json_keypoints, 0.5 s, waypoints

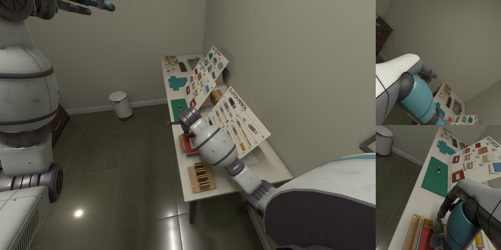R 645 -239 90, 0 0 -100, 92 -38 0, 4, tips 25 41 133, 27 74 135, 9 56 79. L 717 18 692, 47 -83 -30, -86 -51 4, 119, tips 21 14 152, 30 -130 154, 6 -130 154. Base. Head -22 46. Camera 104 -30 748, 64 -26 -72, -38 -93 0
{"right": {"points": [645.4, -239.3, 209.5, 634.2, -234.2, 89.6, 656.4, -243.5, 89.5], "thumb": [24.6, 40.7, 133.4], "index": [27.1, 74.1, 135.5], "middle": [9.0, 56.2, 78.9]}, "left": {"points": [659.9, 117.4, 728.2, 656.8, -17.1, 694.7, 776.4, 53.4, 688.8], "thumb": [21.4, 13.5, 151.9], "index": [29.9, -129.6, 153.6], "middle": [5.8, -130.1, 154.5]}, "base": [0.0, 0.0, 0.000], "head": [-0.386, 0.803]}

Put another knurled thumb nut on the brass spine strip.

{"right": {"points": [651.7, -232.0, 192.3, 642.5, -227.7, 72.3, 661.0, -235.4, 72.3], "thumb": [25.2, 45.2, 131.4], "index": [27.7, 69.7, 133.4], "middle": [9.0, 55.5, 79.5]}, "left": {"points": [660.0, 117.5, 728.0, 656.9, -17.0, 694.5, 776.5, 53.5, 688.7]}, "base": [-0.1, -0.1, 0.000], "head": [-0.388, 0.803]}
